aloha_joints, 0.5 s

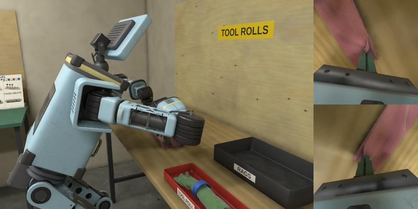R joints 107 45 -87 134 65 -79 -41, 410 -115 27, 24 21 -95, 72 62 32, 2. L joints 116 44 -96 126 72 -71 -54, 442 117 26, 20 -22 -96, -63 72 -30, 3. Torso joints 350. Base. Camera -80 -1161 501, 37 90 -24, 92 -39 -2
[2.028, 0.769, -1.669, 2.203, 1.251, -1.236, -0.940, 0.03, 1.866, 0.784, -1.516, 2.337, 1.126, -1.381, -0.720, 0.02, 0.350, 0.000, 0.000, 0.000]

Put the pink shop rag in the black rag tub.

[2.028, 0.770, -1.668, 2.203, 1.251, -1.236, -0.940, 0.07, 1.866, 0.784, -1.516, 2.339, 1.125, -1.382, -0.718, 0.16, 0.350, 0.000, 0.000, 0.000]
